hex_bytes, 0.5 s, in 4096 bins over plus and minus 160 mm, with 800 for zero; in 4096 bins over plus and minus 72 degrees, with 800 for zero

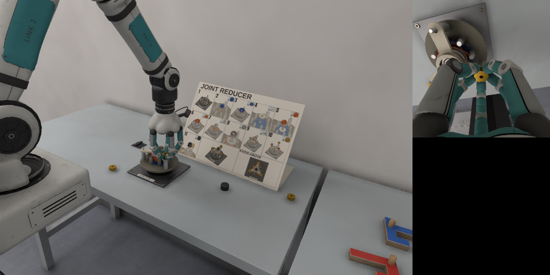R -109 467 834, 0 100 0, -11 0 -99, 20, tips 0 -18 146, 17 -5 146, 11 14 146, -10 14 146, -17 -5 146. Base. Camera 565, 2 43 90, 100 -5 0

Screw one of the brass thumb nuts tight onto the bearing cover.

8088077DC7FB7FF90ED9A8007688468C77B087588F8B68747818A28697297D986E800800800
